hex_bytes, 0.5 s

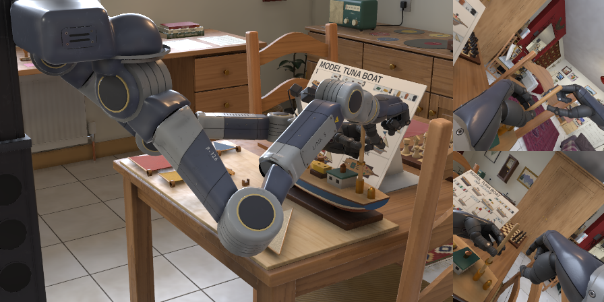R 328 421 1323, 34 87 37, 60 -50 62, 13, tips 15 27 124, 15 67 125, 6 43 74, -10 41 66, -22 39 60. L 291 458 1386, 27 3 -96, -96 4 -27, 5, tips 15 -37 125, 24 -57 125, 6 -57 126, -10 -43 56, -22 -42 51. Base. Camera 651, 0 32 95, 100 1 0

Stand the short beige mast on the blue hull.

800800800800800800DB580080080080080080080080080080080080080080080078F8007FD800800800FFF7FD86B81F80C7D18077FE7CF81B800800800800800800800800800
